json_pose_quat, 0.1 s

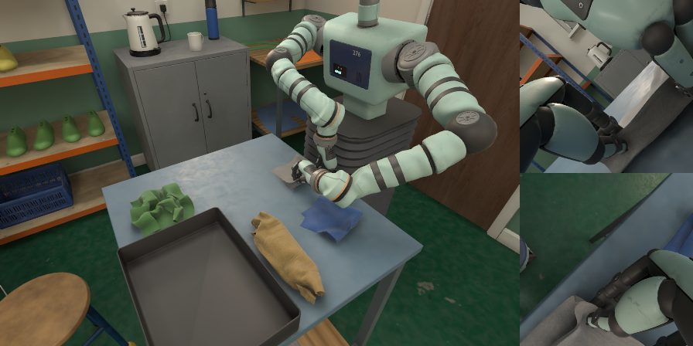R 370 180 31, 0 -56 -83, 0 83 -56, 0, tips 11 31 105, 17 43 105, 5 44 106. L 453 180 32, 0 -56 -83, 0 83 -56, 0, tips 13 -31 105, 18 -41 105, 5 -40 105. Base. Camera 912 711 576, -42 -68 -60, -85 53 -1
{"right": {"position": [0.370, 0.180, 0.031], "rotation": [0.000, -0.002, 0.957, -0.291], "gripper": 0.000, "thumb": [0.011, 0.031, 0.105], "index": [0.017, 0.043, 0.105], "middle": [0.005, 0.044, 0.106]}, "left": {"position": [0.453, 0.180, 0.032], "rotation": [0.001, -0.002, -0.956, 0.295], "gripper": 0.000, "thumb": [0.013, -0.031, 0.105], "index": [0.018, -0.041, 0.105], "middle": [0.005, -0.040, 0.105]}, "base": [0.000, 0.000, 0.000]}

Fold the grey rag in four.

{"right": {"position": [0.371, 0.185, 0.027], "rotation": [0.001, -0.001, 0.957, -0.290], "thumb": [0.017, 0.063, 0.088], "index": [0.016, 0.024, 0.095], "middle": [0.004, 0.033, 0.099]}, "left": {"position": [0.454, 0.185, 0.027], "rotation": [0.001, -0.002, -0.956, 0.294], "thumb": [0.017, -0.062, 0.089], "index": [0.015, -0.021, 0.095], "middle": [0.005, -0.031, 0.099]}}
